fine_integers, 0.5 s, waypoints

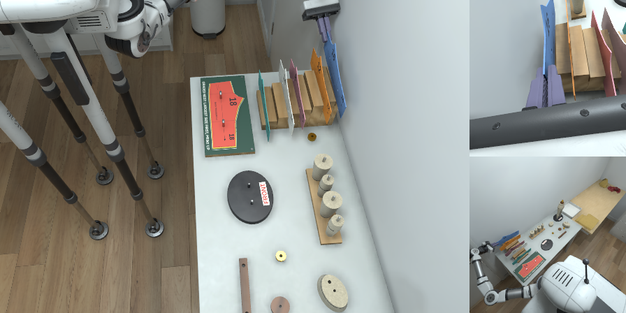R 844 23 205, 15 -84 -51, -99 -14 -6, 3. Base. Camera 463 -881 1010, 5 52 -85, 100 -9 1
84371,2304,20503,17149,-15414,10325,342,0,0,0

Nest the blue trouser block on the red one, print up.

84565,2334,21927,17289,-15197,10652,0,4,-1,-1
